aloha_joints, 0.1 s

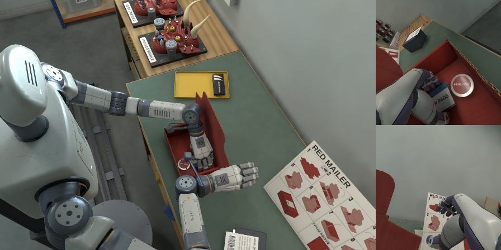R joints 71 50 -107 119 -25 -79 130, 591 -174 222, 75 16 -64, 66 -32 68, 60, tips 15 9 125, 21 84 125, 4 85 125, -13 85 122, -27 87 109. L joints 31 13 -40 79 60 -76 -58, 505 7 18, 0 0 -100, 3 100 0, 65, tips 15 -7 124, 21 -87 125, 4 -87 125, -13 -87 121, -28 -89 109. Torso joints 820. Camera 254 -497 1181, 20 50 -84, 93 -37 0
[0.542, 0.224, -0.695, 1.388, 1.041, -1.327, -1.017, 0.68, 0.015, -0.007, 0.124, 0.021, -0.087, 0.125, 0.004, -0.087, 0.125, -0.013, -0.087, 0.121, -0.028, -0.089, 0.109, 1.243, 0.864, -1.868, 2.086, -0.436, -1.381, 2.262, 0.62, 0.015, 0.009, 0.125, 0.021, 0.084, 0.125, 0.004, 0.085, 0.125, -0.013, 0.085, 0.122, -0.027, 0.087, 0.109, 0.820]

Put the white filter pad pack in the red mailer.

[0.547, 0.226, -0.694, 1.401, 1.041, -1.339, -1.004, 0.68, 0.015, -0.007, 0.124, 0.021, -0.087, 0.125, 0.005, -0.088, 0.125, -0.013, -0.088, 0.121, -0.028, -0.089, 0.109, 1.243, 0.864, -1.868, 2.085, -0.436, -1.381, 2.262, 0.63, 0.015, 0.010, 0.124, 0.021, 0.084, 0.125, 0.004, 0.085, 0.125, -0.013, 0.085, 0.122, -0.028, 0.087, 0.109, 0.820]
